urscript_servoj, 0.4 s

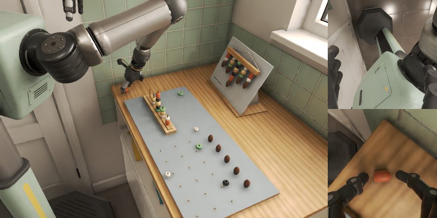R joints -66 139 33 109 -22 14 158, 507 -170 24, 5 43 -90, 100 -6 3, 42, tips 0 -31 145, 23 100 131, 0 29 146, -23 103 129. L joints 162 -12 -95 82 -65 85 -127, 227 -169 480, -22 3 -98, -82 -55 17, 126, tips 0 76 145, 23 -74 147, 0 -74 147, -23 -74 147. Torso joints 754. Camera -411 -705 728, 73 27 -63, 35 -94 1
servoj([-1.1534, 2.4288, 0.5774, 1.9064, -0.3790, 0.2402, 2.7640]) # right
rq_move(170) # right
set_thumb([0.000, -0.031, 0.145]) # right
set_index([0.023, 0.100, 0.131]) # right
set_middle([0.000, 0.029, 0.146]) # right
set_ring([-0.023, 0.103, 0.129]) # right
servoj([2.8241, -0.2038, -1.6549, 1.4279, -1.1393, 1.4751, -2.2089]) # left
rq_move(0) # left
set_thumb([0.000, 0.076, 0.145]) # left
set_index([0.023, -0.074, 0.147]) # left
set_middle([0.000, -0.074, 0.147]) # left
set_ring([-0.023, -0.074, 0.147]) # left
set_torso([0.754])

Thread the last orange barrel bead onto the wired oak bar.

servoj([-1.1595, 2.4403, 0.5602, 1.9011, -0.3557, 0.2339, 2.7659]) # right
rq_move(173) # right
set_thumb([0.000, -0.029, 0.145]) # right
set_index([0.023, 0.103, 0.128]) # right
set_middle([0.000, 0.028, 0.147]) # right
set_ring([-0.023, 0.102, 0.129]) # right
servoj([2.8209, -0.2032, -1.6516, 1.4297, -1.1408, 1.4709, -2.2071]) # left
set_torso([0.755])
